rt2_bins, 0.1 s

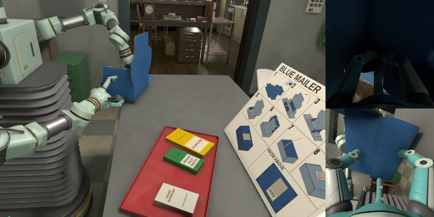R 460 -85 907, 37 93 1, -23 10 -97, 97, tips 0 -54 147, 46 28 146, -54 30 146. L 562 105 859, 35 -4 -94, -82 -50 -28, 0, tips 0 3 144, 4 -6 145, -7 -13 146. Base. Camera 582 -1014 1308, 9 88 -47, 100 -8 4

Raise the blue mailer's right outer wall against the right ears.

0 128 128 128 128 128 128 108 128 128 128 128 128 128 130 127 128 128 128 128 128 128 128 212 128 128 128 128 128 128 128 128 128 128 128 128
